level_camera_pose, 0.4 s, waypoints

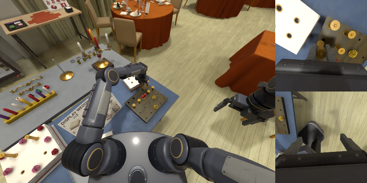R 430 449 166, 0 100 0, 84 0 -55, 110. L 40 735 581, 5 99 12, 91 0 -41, 24. Base. Head -1 56. Camera 829, 0 83 56, 100 0 0
R607612292500600500584500445110 L510684395505599512591500459024 B500500500 E500500

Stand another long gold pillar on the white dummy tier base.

L472668393503599512598500479020
